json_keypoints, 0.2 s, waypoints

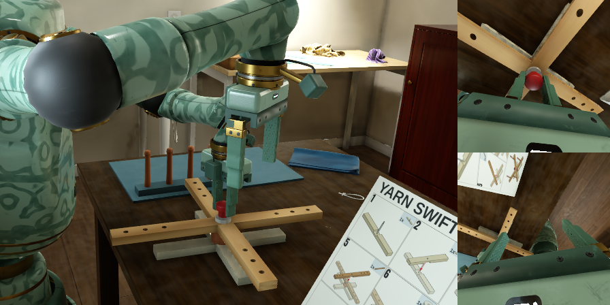R 419 -380 317, 0 0 -100, -66 -75 1, 110. L 465 -70 97, 1 0 -100, 45 -89 0, 32. Base. Camera 194 -1036 585, 26 90 -34, 97 -25 5
{"right": {"points": [419.7, -379.0, 437.4, 462.3, -330.9, 316.9, 376.0, -428.1, 317.8]}, "left": {"points": [463.9, -70.4, 217.3, 476.9, -93.3, 97.3, 453.3, -46.6, 97.3]}, "base": [0.0, 0.0, 0.000]}

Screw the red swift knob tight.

{"right": {"points": [419.4, -378.9, 437.4, 462.1, -330.9, 317.0, 375.8, -428.1, 317.9]}, "left": {"points": [463.3, -70.0, 216.8, 463.5, -91.7, 96.8, 465.6, -48.4, 96.8]}}
